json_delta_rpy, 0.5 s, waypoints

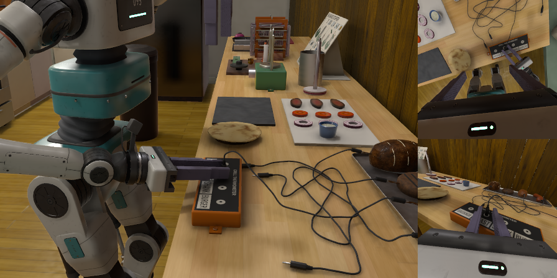R 399 -185 50, 81 56 -18, 57 -82 0, 30. L 368 -63 318, 0 0 -100, 0 -100 0, 128. Base. Camera 582 -978 438, -23 90 -36, 97 25 0

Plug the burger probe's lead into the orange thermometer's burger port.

{"right": {"position": {"x": 1.4, "y": -25.5, "z": 35.0}, "rotation": {"roll": -9.9, "pitch": 14.0, "yaw": -1.5}}, "left": {"position": {"x": -0.3, "y": 0.5, "z": -0.5}}, "base": {"forward": -0.3, "left": -0.1, "turn_left": 0.0}}
